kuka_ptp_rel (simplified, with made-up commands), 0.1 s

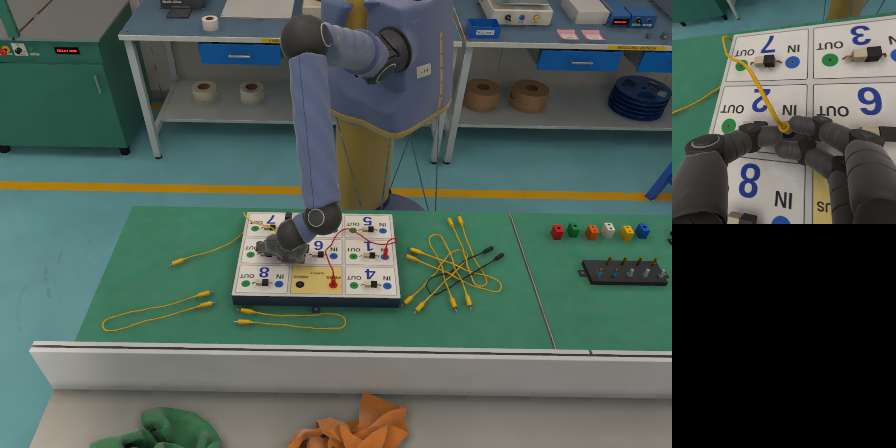R joints -26 127 -33 87 -68 52 35, 307 -878 58, -51 25 -82, 68 70 -21, 0, tips 0 -14 159, 15 15 162, -15 0 155. Torso joints 554. Base. Camera 1166 -1551 1194, -50 53 -68, 71 70 2

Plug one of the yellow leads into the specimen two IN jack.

PTP_REL {A1 0.05, A2 0.04, A3 -0.03, A4 0.02, A5 -0.02, A6 0.01, A7 -0.01}
GRIP(7.4)
SET_thumb({thumb_x 0.0, thumb_y -3.3, thumb_z 0.1})
SET_index({index_x 0.0, index_y 3.4, index_z -0.3})
SET_middle({middle_x 0.0, middle_y 5.7, middle_z 0.9})
